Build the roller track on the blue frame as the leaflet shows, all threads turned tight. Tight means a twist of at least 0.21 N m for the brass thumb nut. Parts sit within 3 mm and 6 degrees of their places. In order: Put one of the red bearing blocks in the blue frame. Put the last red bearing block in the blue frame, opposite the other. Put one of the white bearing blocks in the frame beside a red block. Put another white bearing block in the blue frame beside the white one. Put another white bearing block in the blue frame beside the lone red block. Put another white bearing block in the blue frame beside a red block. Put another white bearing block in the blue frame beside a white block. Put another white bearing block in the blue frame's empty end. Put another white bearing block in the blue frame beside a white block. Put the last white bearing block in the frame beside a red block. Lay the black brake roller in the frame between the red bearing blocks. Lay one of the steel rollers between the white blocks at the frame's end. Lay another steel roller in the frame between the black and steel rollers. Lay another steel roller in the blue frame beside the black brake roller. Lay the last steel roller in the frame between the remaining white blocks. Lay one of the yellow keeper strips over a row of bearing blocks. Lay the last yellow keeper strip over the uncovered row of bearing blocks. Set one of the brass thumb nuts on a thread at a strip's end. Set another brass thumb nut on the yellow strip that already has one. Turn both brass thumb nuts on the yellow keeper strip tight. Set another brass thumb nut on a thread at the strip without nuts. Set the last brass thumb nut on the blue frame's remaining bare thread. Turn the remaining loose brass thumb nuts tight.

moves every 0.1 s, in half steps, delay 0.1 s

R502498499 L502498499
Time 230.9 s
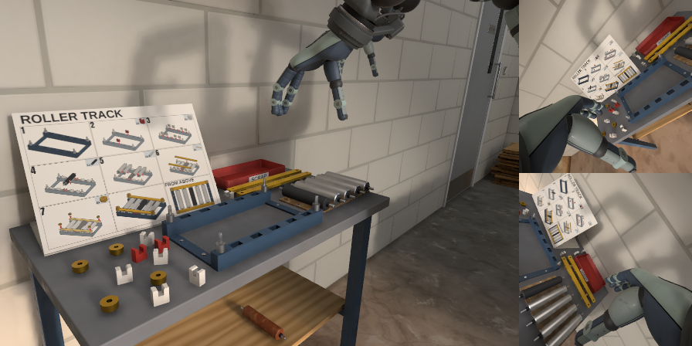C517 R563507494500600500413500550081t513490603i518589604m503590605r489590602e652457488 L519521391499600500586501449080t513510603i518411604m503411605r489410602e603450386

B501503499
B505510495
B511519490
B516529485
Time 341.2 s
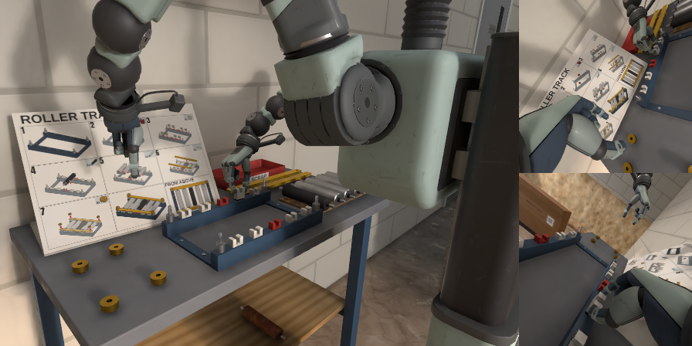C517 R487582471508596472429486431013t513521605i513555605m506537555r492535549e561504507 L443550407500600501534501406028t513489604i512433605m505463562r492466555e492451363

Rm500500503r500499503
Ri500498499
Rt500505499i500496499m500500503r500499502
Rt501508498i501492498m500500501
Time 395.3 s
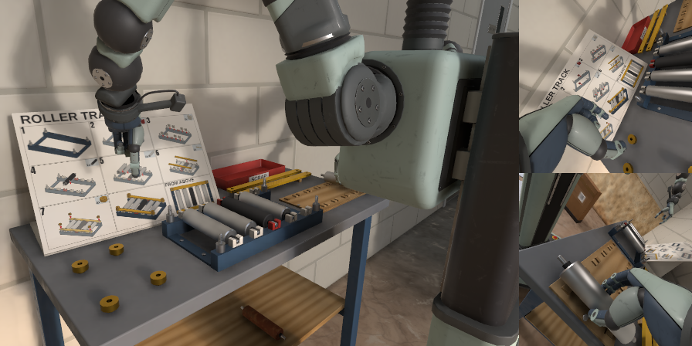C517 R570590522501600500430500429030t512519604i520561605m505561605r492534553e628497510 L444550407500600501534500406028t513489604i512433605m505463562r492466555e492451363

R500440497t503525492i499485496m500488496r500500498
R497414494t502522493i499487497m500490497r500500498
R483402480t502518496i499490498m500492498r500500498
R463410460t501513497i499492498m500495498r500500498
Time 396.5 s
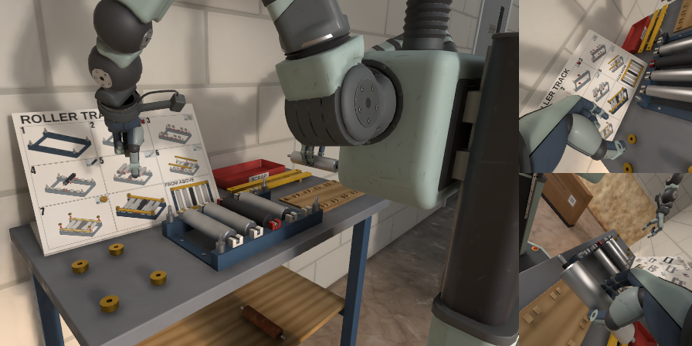C517 R534566486502600500430501429031t512517604i520560606m505561605r492536547e609482510 L444550407500600501534500406028t513489604i512433605m505463562r492466555e492451363

R407502407t502518496
R411510411
R432528432
R456544453
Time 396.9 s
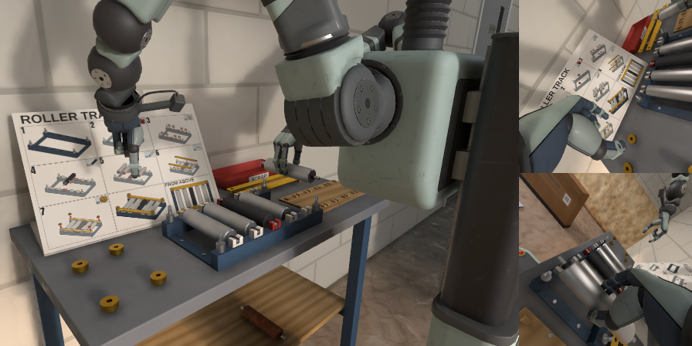C517 R516569468502600500430501429031t512517605i520560606m505561605r492536547e586480508 L443550406500600501534501406028t513489604i512433605m505463562r492466555e492451363

R479548479
R496544493t502517496m499493498
R503538500
R503530500t501516496i499491498e487532510
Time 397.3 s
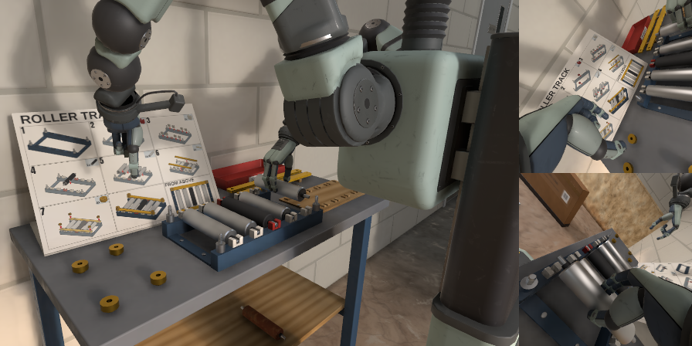C517 R513578465501600500430500429031t512517605i520560606m505561605r492536547e578485508 L443550407500600501534501406028t513489604i512433605m505463562r492466555e492451363

R501516499m500494498e493522507
R503504500e499506501
hold
Rt502517496i499490498m500493498
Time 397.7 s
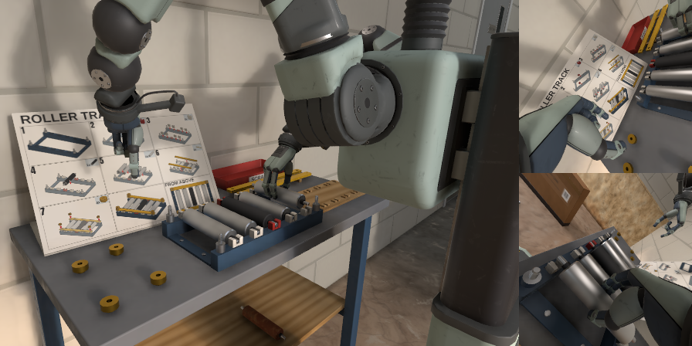C517 R513582465501600500430500429031t512517604i520560606m505561605r492536547e577489510 L443550407500600501534501406028t513489604i512433605m505463562r492466555e492451363

hold
R501498499
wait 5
R504498501
hold
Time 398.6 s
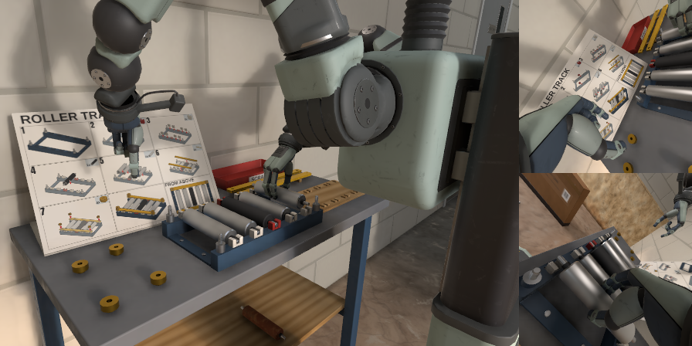C517 R513582465501600500430500429031t512517604i520560606m505561605r492536547e577489510 L443550407500600501534501406028t513489604i512433605m505463562r492466555e492451363

hold
hold
R501504499
R500510497499502499500
R501516496
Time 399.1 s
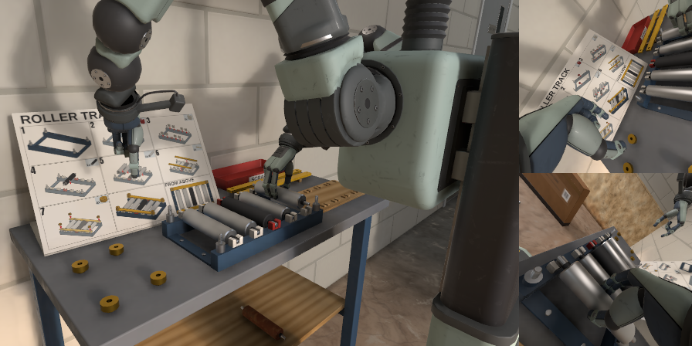C517 R513582465501600500430500429031t512517604i520560606m505561605r492536547e577489510 L443550407500600501534501406028t513489604i512433605m505463562r492466555e492451363

R501516499
R503514500
R503512500
R501508499
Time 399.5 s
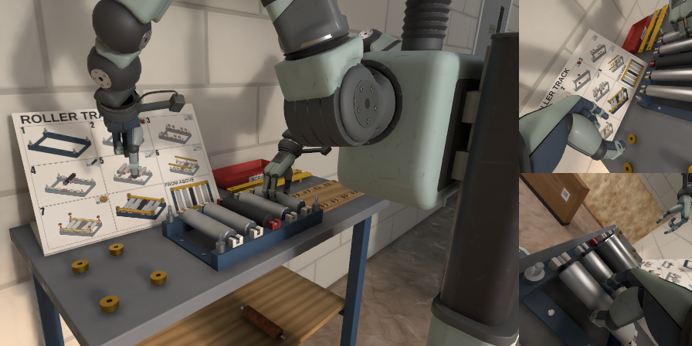C517 R513586465501600499429500429031t512517604i520560606m505561605r492536547e575492510 L443550407500600501534501406028t513489604i512433605m505463562r492466555e492451363

hold
hold
R503502500500500500500
hold
hold
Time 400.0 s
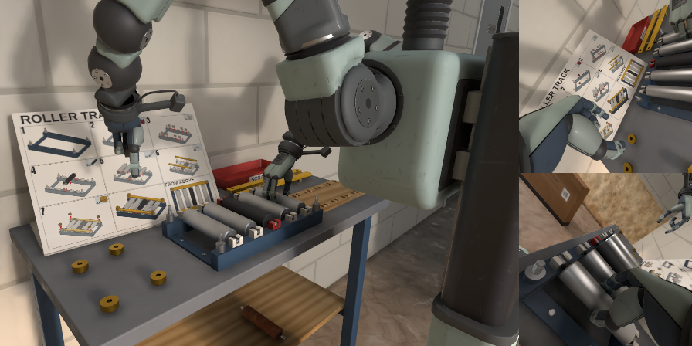C517 R513586465501600499429500429031t512517605i520560606m505560605r492536547e575492510 L443550407500600501534501406028t513489604i512433605m505463562r492466555e492451363

hold
Lt500502501i501496501m500500504
Lt500509501i503489501m499496519
Lt500516500i504485500m499476537
Lt500518498i505484498m500456537
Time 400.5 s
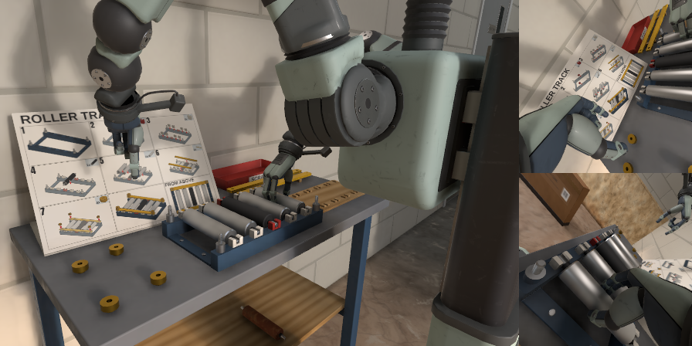C517 R513586465501600499429500429031t512517605i520560606m505560605r492536547e575492510 L444550407500600501534501406037t513494605i514425607m504463573r492466555e492451363

Lt500514498m502455524
Li503493498m501469507
Lm501483501
Lm500492500
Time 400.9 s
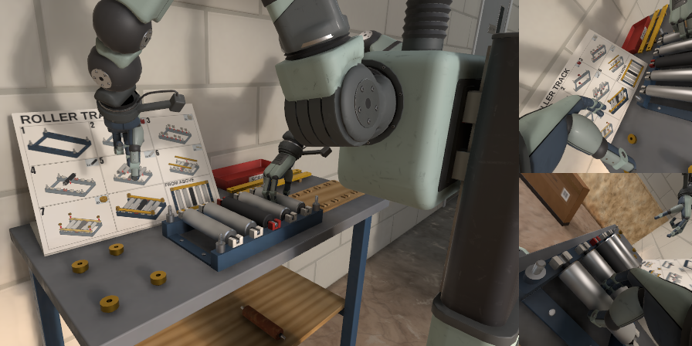C517 R513586465501600499429500429031t512517605i520560606m505560605r492536547e575492510 L443550407500600501534501406080t512511603i519411604m506415605r492466555e492451363

R503504500t501513497i499493498m500495499 L503500500t500498500i501506501m500504500
Rt500504500i500498500m500498500 L507500507500498500500t500495501i501510501m500510500
R503506500t500499500i500501500m500501500 L513502518t500492501i500512501m500512500e500496531
R503504500 L518506533500496500500t500490501i500511500m500511500e504494555
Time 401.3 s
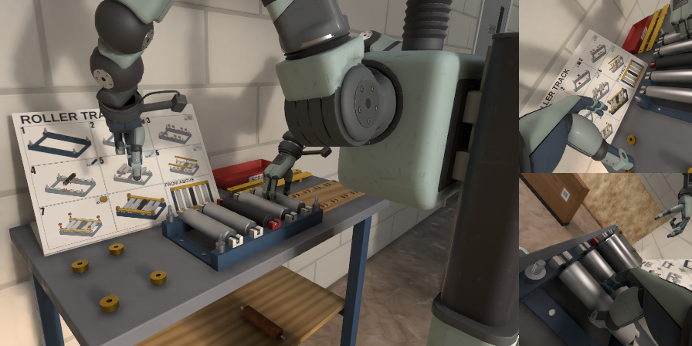C517 R513587465501600499429500429032t512516605i520560606m505560605r492536547e575492510 L444550408500600501535501406076t513507604i520419605m506419605r492466555e492451363

R503502500i500501500m500502500 L525510545500494500500t500489500i500511500m500511500e508496571
Rt500501500i500501500 L532512558500492500500t500489500i500511500m500511500e515498581
R501498499m500502500 L537512565500490500500t500489500i500511500m500511500e521500578
R501488499m500502500 L541514572500488500500t500489500i500505500m500505500
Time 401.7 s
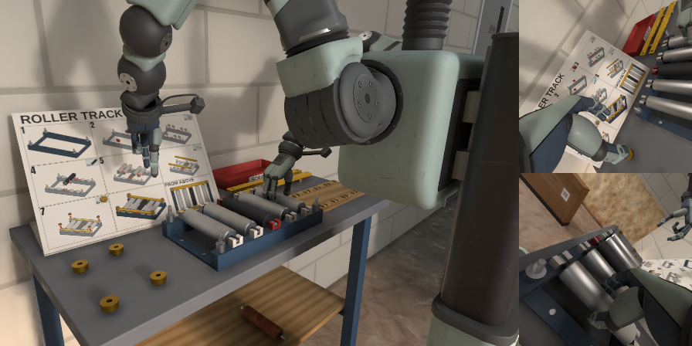C517 R513587465501600499429499429034t512515605i520562606m505561605r492536547e575492510 L451553420500600500540500408047t513493604i520434605m506434605r492466555e496450381

R503476497m500502500 L544516578500488500500t500494500i500504500m500504500
R503462497 L547518581500488500500t500496500i500502500m500502500
R503454500m500499500r500500501 L548518582499488501500t500501500i500501500
R503452503i500501500r500499504 L547516583500488503500t500497500i500501500e544516572
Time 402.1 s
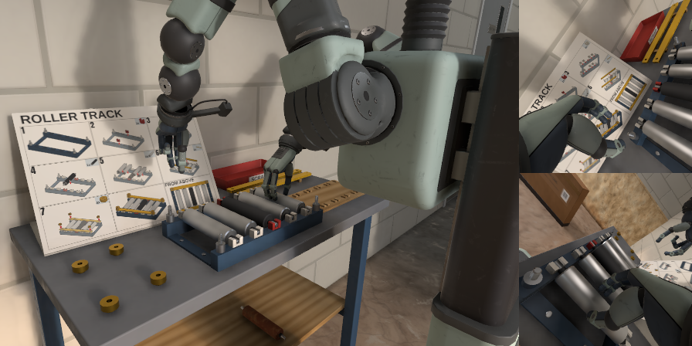C517 R513580465501600499429500429035t512515605i520562606m506563605r492536547e578487509 L460557437500600500548500412036t513487604i520437605m505438605r492466555e504451397

R506454508500504500500t500501500 L547518583501488501500t500496500i500501500m500502500e535516555
R510454530500518500500i500500499r500499505 L545518582500488500500t501489499i500505500m500505499r500500498e520514540
R520458554500534500500r500499504 L544518583500488500500t500498500i500500501m500499500r500500501e507516530
R530472583500548500500r500499504 L544516583501488501500i500499500m500498500r500500501e494518528
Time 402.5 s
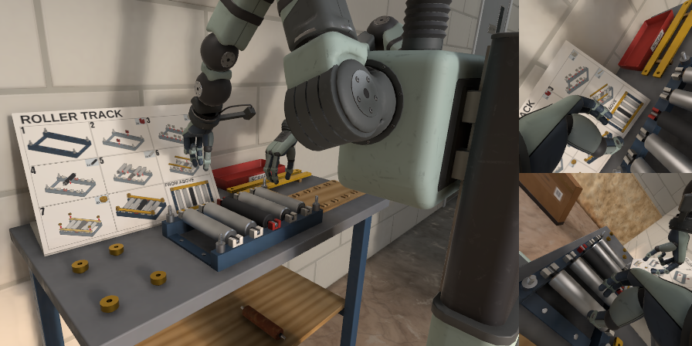C517 R515571470501600499423500436033t512516605i520562605m505562605r492535552e583483509 L468560453500600499554500416028t513481604i520440605m505441605r492466554e509454405

R537490605500560500500 L547516583501488501500r500500501e489522531
R539498613501566499500 L547516583500488500500e483528537
R541500615503566500500i500500501r500500501 L545518582500488500500e479536541
R538498615503566500500 L541520581501488501500e474544545
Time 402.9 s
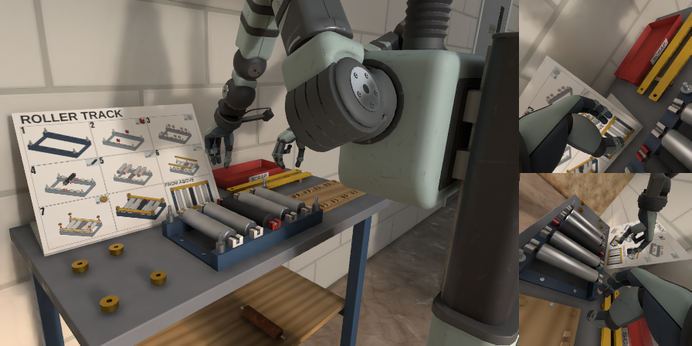C517 R522569492500600498403500474033t512516605i520562605m505562605r492534555e602483511 L478564472500600500562500421032t513483604i520438605m505438605r492466556e508458411

R537500613501566499500 L541524578501488501500e474552551
R537500613501566499500e544518499 L540528574500488500500e480560554
R538500615501566499500e535516499 L535530567500490500500e487562552
R539500613501566499500e521510499 L527536547501494501500e487558544
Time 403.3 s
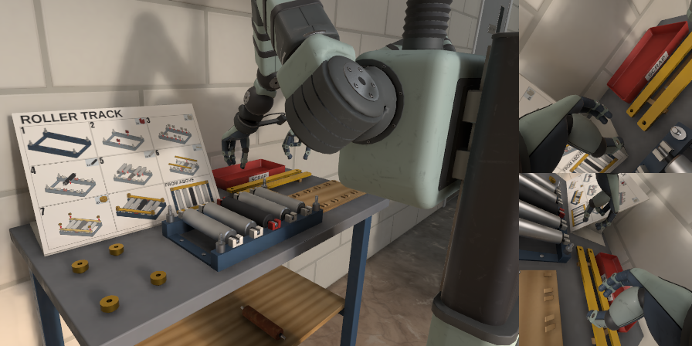C517 R532569520500600499404500528033t512516605i520562606m505562605r492534555e618488511 L487570490500600500569500428033t513483604i520438605m505438605r492466555e503471424

R537500610503564497500e506504500 L517540525501496501500e484554535
R532516595503556497500e492508506 L507538510e479548524
R525534576501546499500 L503536506e476544518
R518556550501530499500 L501532501e475540514
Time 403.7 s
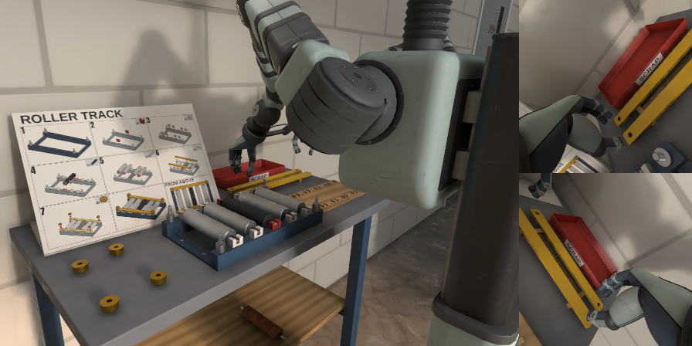C517 R539573541500600499424501565033t512516605i520562606m505562605r492534555e617490512 L490578494500600500571500429033t513483604i520438605m505438605r492466555e499481429

R510568527503516500500 L501530499e475538511
R506558508 L500526497e480534508
R503536500 L501522496e486530508
R501516496500500500500 L501512496
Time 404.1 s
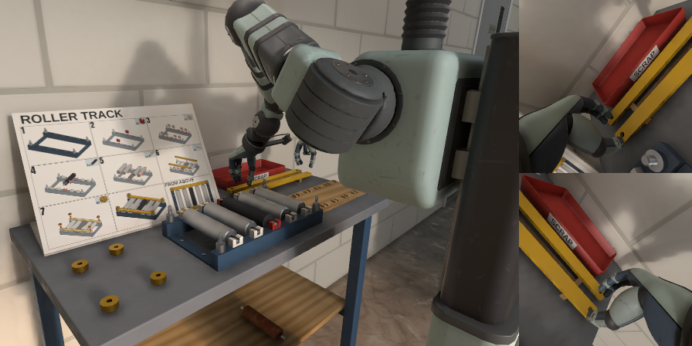C517 R540584545500600500429500570033t512516605i520562606m505562605r492534555e614494514 L490584495500600500571500429033t513483604i520438605m505438605r492466555e495486430

hold
hold
L500500497
hold
hold
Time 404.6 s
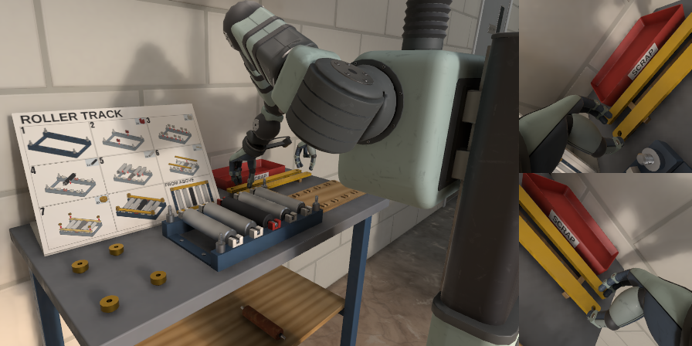C517 R540586545500600500429500570033t512516605i520562606m505562605r492534555e613495515 L490585494500600500571500429033t513483604i520438605m505438605r492466555e494488431

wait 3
R497496494 L497498494
hold
L497498494
L499498496
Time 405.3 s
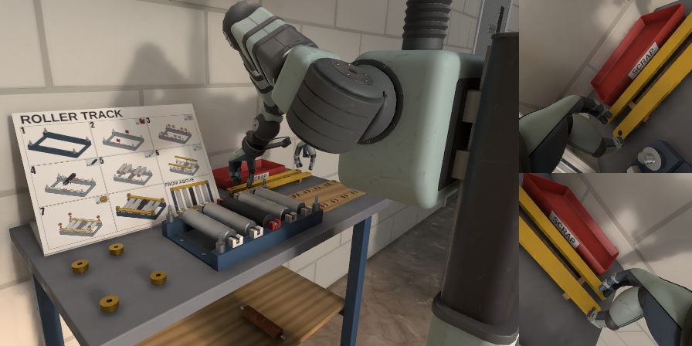C517 R540585544500600500429500570033t512516605i520562606m505562605r492534555e613495514 L489585494500600500571500429033t513483604i520438605m505438605r492466555e493488431

hold
hold
R503508497 L501504499
R507522496501502501500 L504510499
R507530496 L507520499
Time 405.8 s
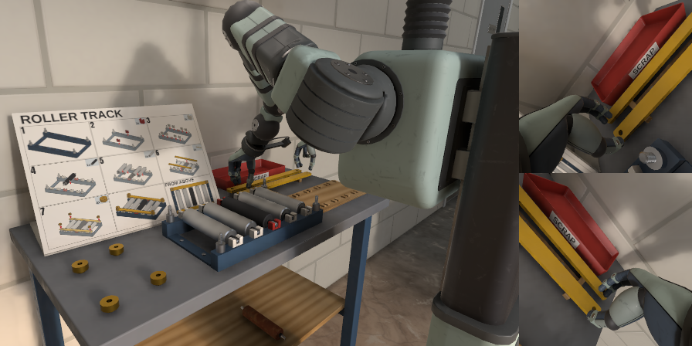C517 R540586544500600500429500570033t512516605i520562606m505562605r492534555e613495515 L489586494500600500571500429033t513483604i520438605m505438605r492466555e493488431

R503532497 L507530499
R500522497 L506530500
L501522499e493528507
Rm500502501 L500512497e489522503
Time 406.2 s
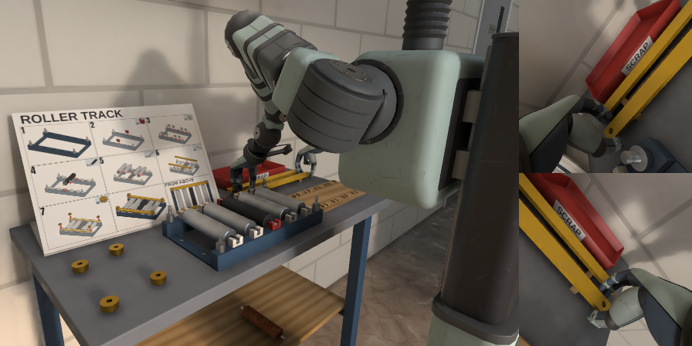C517 R541592544499600501429499571033t512516605i520562606m505560604r492534555e612498516 L491591494500600500570500429032t513483604i520438605m505438605r492466555e494493433

hold
Rm500502501 L499504499499500499500
Lm500498501
Rt500502500i500498500m500501501 Lt500499500m500499501
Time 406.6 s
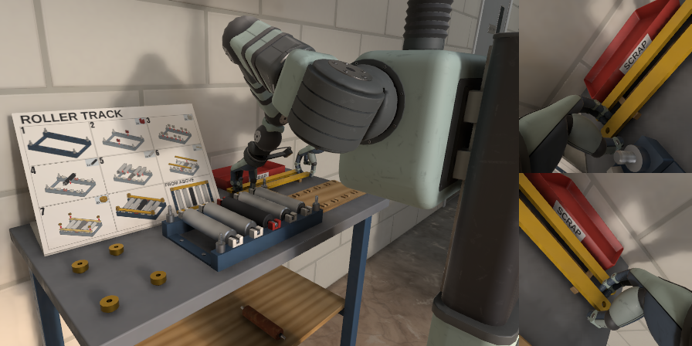C517 R541592544499600501429499571033t512516605i520562606m505561605r492534555e612498516 L491592494499600500571501429032t513483604i520438605m505440605r492466555e493494433

Rt500505500i500494500m500497501 Lt500495500i500504500m500503501
Rt500508500i500493500m500493501 Lt500492500i500507500m500506501
Rt500506500i500493500m500490500 Lt500490500i500510500m500509500
Rt500505500i500493500m500494500 Lt500496500i500505500m500505500
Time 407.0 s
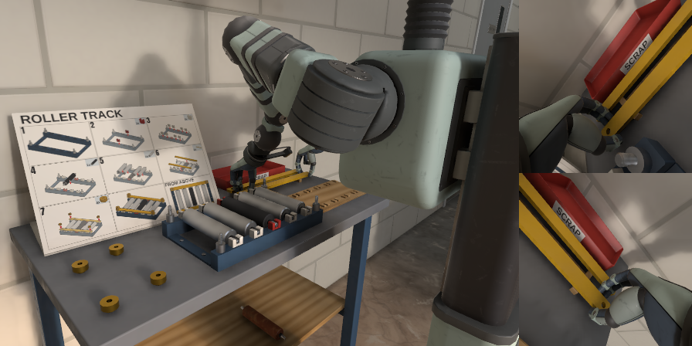C517 R540592544499600501429499571023t513521605i520557606m505558606r492534555e612498516 L490592495499600500571501429023t513478605i520442605m506442606r492466555e493494433

Rt500502499i500497499m500498499 Lt500499499i500501499m500501499
Rt501516495i499492497m500493497r500500499 Lt501485495i499506498m499506497r500500499
Rt503528489i498487495m499488494r500500497 Lt503473489i498512496m499512495r500500497
Rt504534485i497483494m499484493 Lt504468486i498515495m499515494
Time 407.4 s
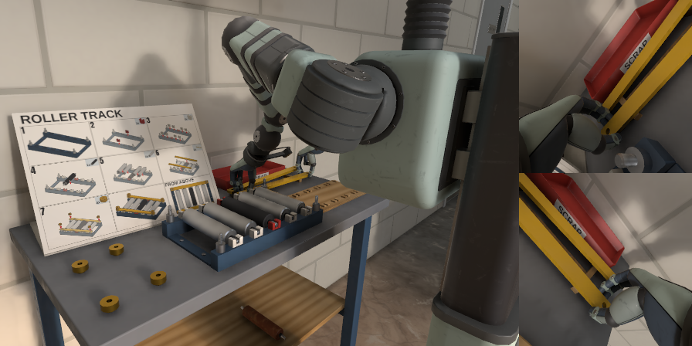C517 R541593544500600500429500571019t513523604i520555605m506555606r492534555e612498516 L490592495500600500571500429019t513476604i520444605m505444605r492466555e493494433

R499492499t504532485 L501496496m499515493
R499482499t504532485i497482493m499484492r500500498 L501486496i498516494m499516493r500500498
R499476499r500500498 L500478497r500500498
R500474497r500500498 L500476497r500500498
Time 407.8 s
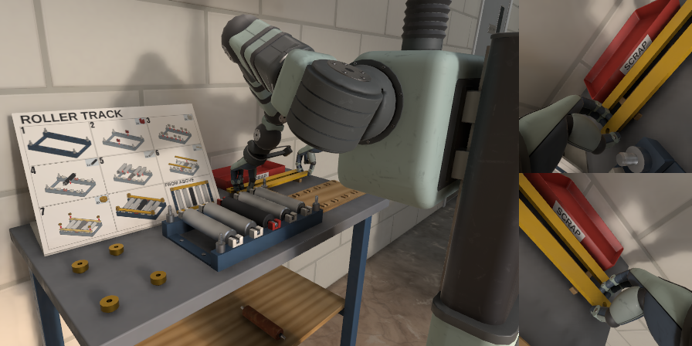C517 R540590544500600500429500571018t512524604i520554606m504555605r492534552e613497515 L491590495500600500571500429018t513475604i520445605m504445605r492466552e493493432

R501482496 L499482496
Rr500500498 L499490496r500500498
hold
Rt504531486m501484493r500501498
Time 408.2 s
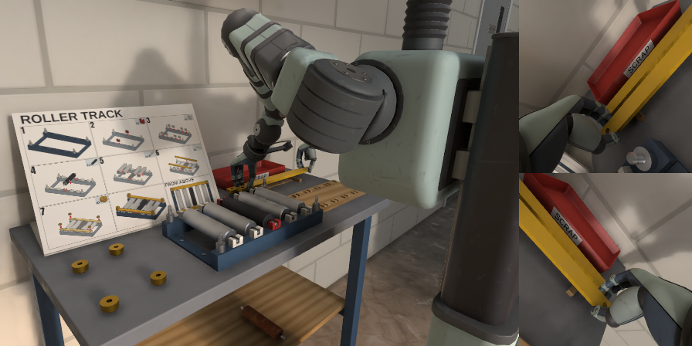C517 R541588544500600500429500570018t512524604i520554605m504555605r492534549e613496515 L491588494500600500570500429018t513475604i520445605m504445605r492466549e493491432

R501496499 L500498497r500499498
hold
Rt504529487i498483494m499485493r500501499
R500488497 L500488497
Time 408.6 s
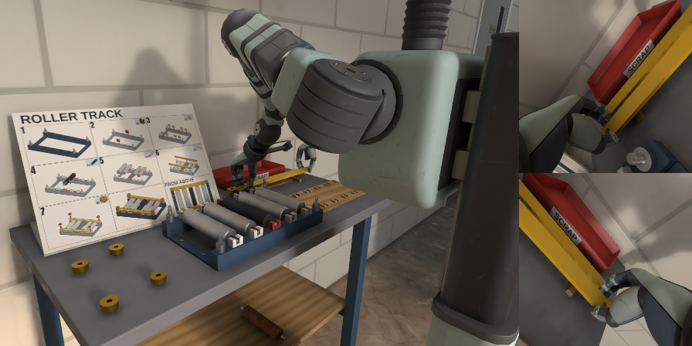C517 R541588544500600500429500571018t512524604i520554605m506555605r492535548e613496515 L491588494500600500571500429018t513476604i520445605m504445605r492465548e493491432

R500476497t503529488i498484494r500501499 L500476497t503469486m500515494r500499499
R500458497t503528488i497484494m499486494 L500460497
R500446497 L500446497
R499442496 L499442496
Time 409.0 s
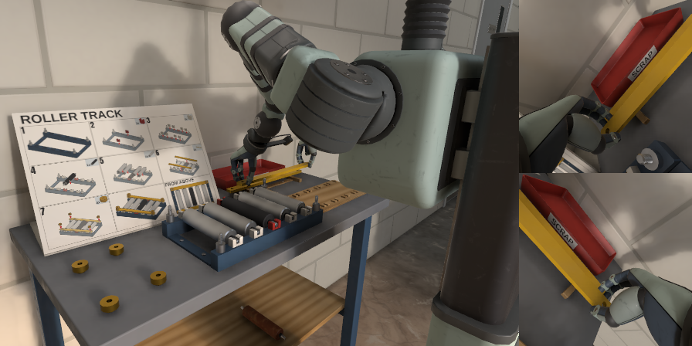C517 R541582544500600500429500571018t513524604i521554606m505555605r492536547e615494514 L491583495500600500571500429018t512475604i520445605m504445605r492464547e493488430

R497448492 L497448492
R486452475 L484454473
R470454453 L469454452
R456464431e458468494 L453464431
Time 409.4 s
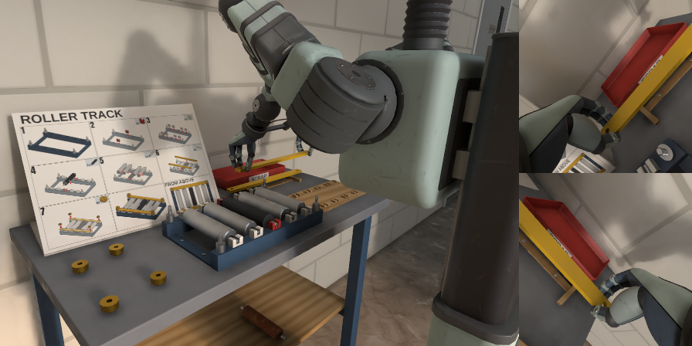C517 R538571540499600500429500571018t513524604i520554606m505555605r492536547e615486511 L488571490500600500570500429018t512475604i520445605m504445605r492464547e490478422

R448480419e439470496 L445482417
R445492414e425472493 L445494411
R446496415e418472489 L444498412
R448498414e410474483 L444498412
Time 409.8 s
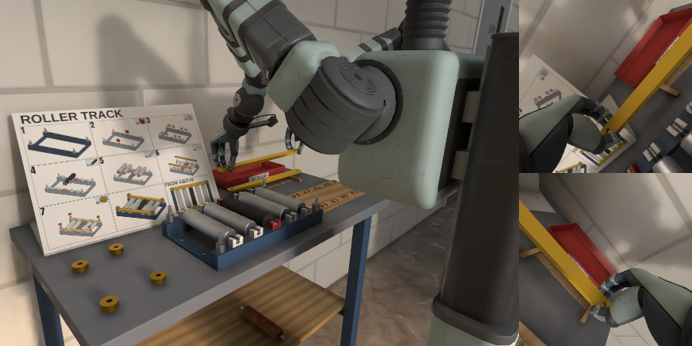C517 R526568522500600500429500571018t513524604i520554606m505555605r492536547e600480509 L476568472500600500571500429018t512475604i520445605m504445605r492464547e480472408

R448498414e404474477 L444498412
R446500412e401478469 L444500409
R445498414e402482462 L444500409
R446500415500500497500 L442502411
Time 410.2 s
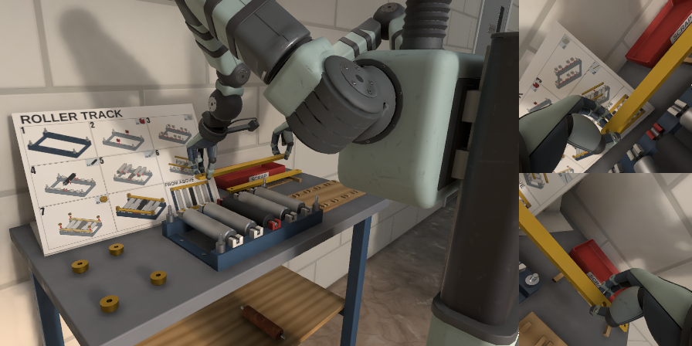C517 R514568504499600500429500570018t513524604i520554606m505555605r492536547e581474502 L464569454500600500570500429018t512475604i520445605m504445605r492464547e470471390

R448502417 L445502414
R455516426 L451514422
R463532438 L459530436e465542425
R476538462 L473536459e470542456
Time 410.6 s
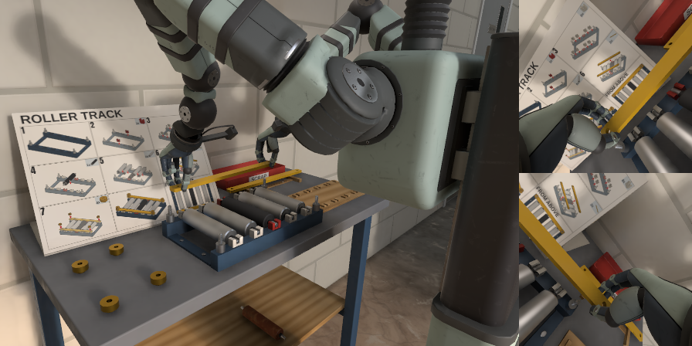C517 R504571488501600500429500570018t513524604i520554606m505555605r492536547e562474492 L454572438500600500570500429018t512475604i520445605m504445605r492464547e463476371

R490534484 L486534480e480530486
R501522499 L497520494e490516501
Le496506501
L503498500501498501500
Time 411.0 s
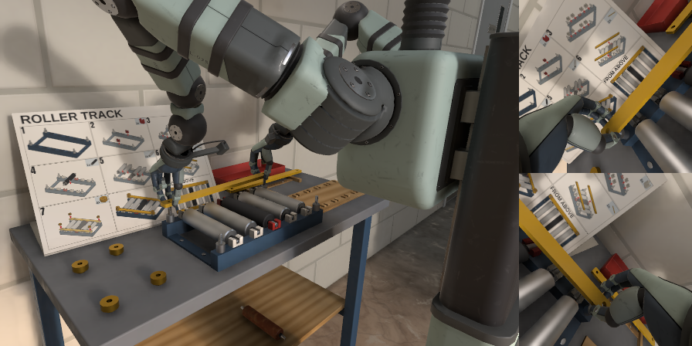C517 R502577485501600500429501570018t513524604i520554606m505555605r492536547e557477491 L452577436500600500571500429018t512475604i520445605m504445605r492464547e460480369

hold
L499498499500500500500
L500498500
hold
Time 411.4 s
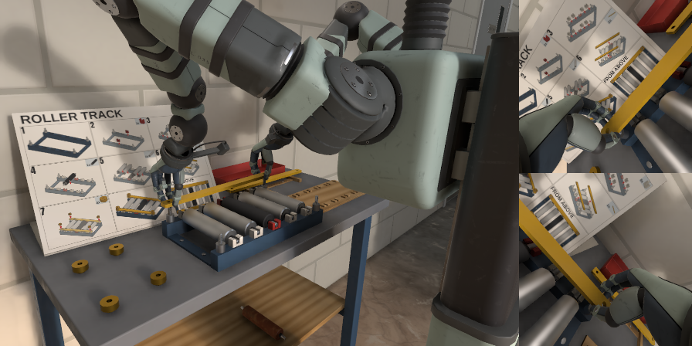C517 R502576485500600500429500570018t513524604i520554606m505555605r492536547e557477491 L452577436500600500571500429018t512475604i520445605m504445605r492464547e460480369

hold
R508504506 L503498503
R510508507 L504498504
R508510508 L503502503
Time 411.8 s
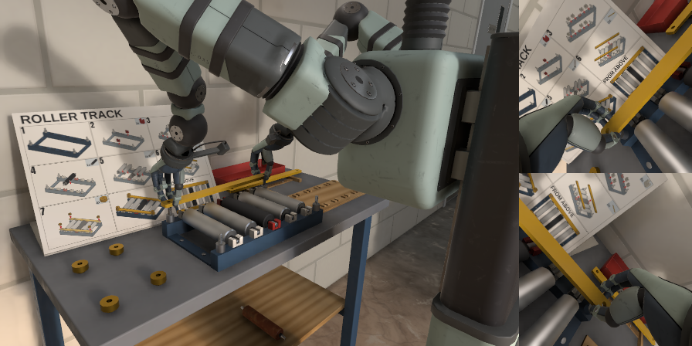C517 R503577485500600500429500570018t513524604i520554606m505555605r492536547e557478491 L452577436500600500571500429018t512475604i520445605m504445605r492464547e460480369

R506512506 L501508501
R504516504 L500516500
R504522504 L501520499
R504522504 L501520499
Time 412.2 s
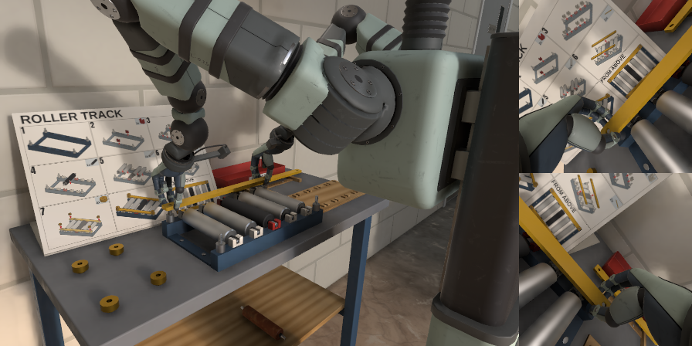C517 R503580486500600500429500570018t513524604i520554606m505555605r492536547e556479492 L452580436500600500571500429018t512475604i520445605m504445605r492464547e459481370

R504520504 L500516500
L500508500
R507504504
hold
